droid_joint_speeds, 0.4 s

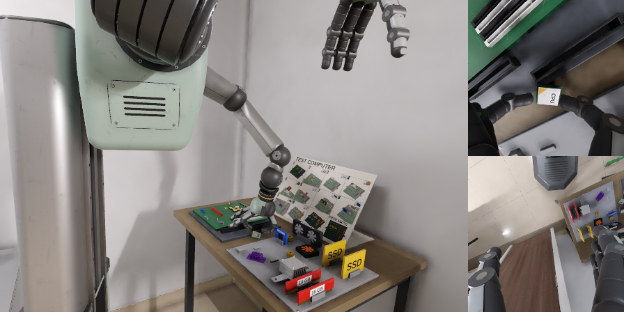R joints 157 31 -116 120 -74 54 83, 385 -143 574, 0 0 -100, 0 100 0, 126, tips 0 -75 145, 23 74 147, 0 74 147, -23 74 147. L joints 75 50 -122 94 -61 -17 -64, 399 395 17, -12 22 -97, 93 -31 -18, 32, tips 0 26 129, 23 -102 129, 0 -24 130, -23 -98 133. Torso joints 903. Base. Camera 91 -561 482, 21 96 -18, 98 -20 5

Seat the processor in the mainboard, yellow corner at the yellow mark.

[0.00, 0.00, 0.00, 0.00, 0.00, 0.00, 0.00, 0.00, 0.000, 0.000, 0.000, 0.000, 0.000, 0.000, 0.000, 0.000, 0.000, 0.000, 0.000, 0.000, -0.06, -0.04, -0.01, -0.08, 0.06, 0.00, -0.04, 0.78, 0.000, -0.008, 0.000, 0.000, 0.000, 0.000, 0.000, 0.006, 0.000, 0.000, 0.000, 0.000, 0.000, 0.000, 0.000, 0.000]
